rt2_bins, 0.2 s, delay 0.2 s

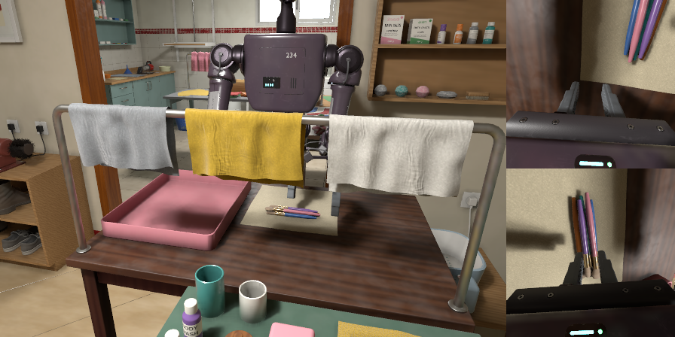R 408 86 61, 40 0 -92, 92 -1 40, 23. L 489 219 66, 16 0 -99, -99 0 -16, 35. Base. Camera 1380 200 510, -91 -22 -35, -24 97 0

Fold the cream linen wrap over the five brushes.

0 146 111 123 129 144 128 188 129 120 125 128 131 128 180 128 128 128
